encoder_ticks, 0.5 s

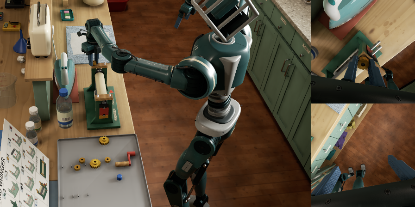R joints 134 75 -108 131 -78 92 -125, 356 -289 1193, 26 1 -96, 0 -100 -1, 110. L joints 91 16 -89 51 -90 91 -163, 612 145 1063, 0 0 -100, -30 -95 0, 24. Torso joints 486. Base. Camera -415 1521 2286, 33 -68 -65, -86 -50 9
3573,2903,821,3535,1164,3100,624,110,3080,2235,1031,2627,1022,3084,194,24,486,0,0,2048

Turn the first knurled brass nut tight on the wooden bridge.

3573,2903,821,3535,1164,3100,624,110,3080,2231,1033,2619,1019,3088,892,39,486,0,0,2048
